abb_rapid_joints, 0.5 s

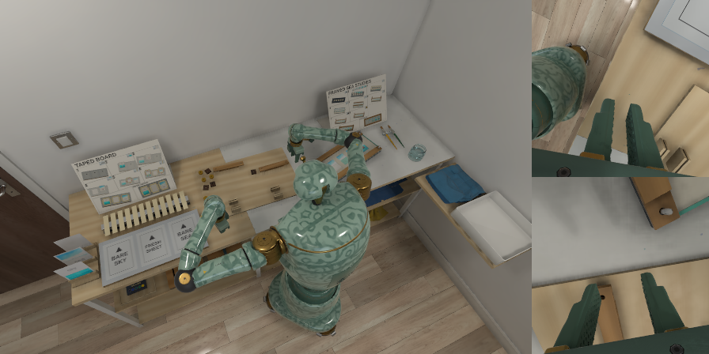R joints 90 47 -76 100 124 -120 15, 520 -242 86, -1 -1 -100, -98 21 1, 42. L joints 81 82 -56 139 142 -126 13, 343 328 146, 0 1 -100, 100 2 0, 14. Torso joints 248. Base. Camera -263 477 1382, 48 -32 -82, -57 -82 -1
T_ROB_R: MoveAbsJ [90.1,46.8,-76.3,100.5,124.3,-119.9,15.3], vmax, fine, tool0;
T_ROB_R: g_MoveTo 41.7;
T_ROB_L: MoveAbsJ [81.1,81.8,-56.4,138.7,142.2,-126.1,12.6], vmax, fine, tool0;
T_ROB_L: g_MoveTo 13.9;
Set_torso [247.6];
Set_base [0.0,0.0,0.0];

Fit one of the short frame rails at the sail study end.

T_ROB_R: MoveAbsJ [91.3,33.1,-77.4,85.5,121.3,-118.8,16.4], vmax, fine, tool0;
T_ROB_L: MoveAbsJ [81.1,81.8,-56.4,138.7,142.2,-125.9,12.5], vmax, fine, tool0;
